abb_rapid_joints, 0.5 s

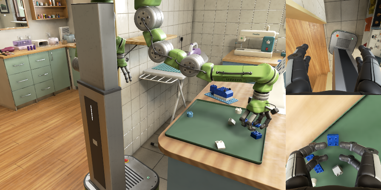R joints 74 24 36 36 140 118 -91, 231 -717 39, 0 0 -100, -92 39 0, 28, tips 18 -22 130, 18 22 131, -18 22 130, -18 -22 131. L joints 1 -53 25 143 115 153 -145, 192 199 78, 0 1 -100, 18 -98 0, 126, tips 18 74 147, 18 -74 147, -18 -74 147, -18 74 147. Torso joints 755. Base. Camera -705 -986 549, 63 68 -38, 73 -69 -1
T_ROB_R: MoveAbsJ [73.8,24.0,35.9,36.3,140.1,118.3,-91.1], vmax, fine, tool0;
T_ROB_R: g_MoveTo 28.0;
T_ROB_R: Set_thumb [18.5,-22.4,130.5];
T_ROB_R: Set_index [18.4,21.6,130.7];
T_ROB_R: Set_middle [-18.4,21.7,130.5];
T_ROB_R: Set_ring [-18.4,-22.0,130.7];
T_ROB_L: MoveAbsJ [1.0,-53.0,25.3,142.5,115.3,153.1,-145.4], vmax, fine, tool0;
T_ROB_L: g_MoveTo 126.1;
T_ROB_L: Set_thumb [18.4,74.0,146.6];
T_ROB_L: Set_index [18.4,-74.1,146.5];
T_ROB_L: Set_middle [-18.4,-74.1,146.5];
T_ROB_L: Set_ring [-18.4,74.1,146.5];
Set_torso [754.7];
Set_base [0.0,0.0,0.0];

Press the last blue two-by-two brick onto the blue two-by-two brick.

T_ROB_R: MoveAbsJ [73.8,25.4,32.6,35.7,142.2,114.6,-89.5], vmax, fine, tool0;
T_ROB_R: g_MoveTo 22.4;
T_ROB_R: Set_thumb [18.5,-17.4,130.5];
T_ROB_R: Set_index [18.4,18.6,130.7];
T_ROB_R: Set_middle [-18.4,18.7,130.4];
T_ROB_R: Set_ring [-18.4,-19.0,130.7];
T_ROB_L: MoveAbsJ [1.1,-53.0,25.3,142.5,115.4,153.1,-145.5], vmax, fine, tool0;
Set_base [-0.1,0.1,0.0];
